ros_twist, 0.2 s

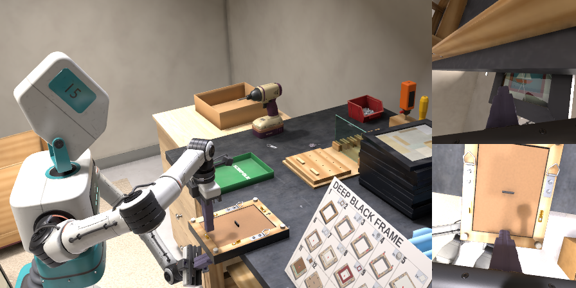R 469 -119 982, 0 0 -100, 24 -97 0, 0. L 478 -118 871, 51 -57 65, 16 80 58, 0. Base. Camera 357 -1359 1872, 11 89 -45, 98 -16 -8

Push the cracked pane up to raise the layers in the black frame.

right_twist: {linear: {x: 0.003, y: -0.031, z: 0.025}, angular: {x: 0.57, y: -0.04, z: -0.39}}
right_gripper: {position: 0.015}
left_twist: {linear: {x: 0.050, y: 0.008, z: 0.079}, angular: {x: 0.04, y: -0.15, z: 0.09}}
left_gripper: {position: 0.000}
cmd_vel: {linear: {x: 0.000, y: 0.000}, angular: {z: 0.00}}
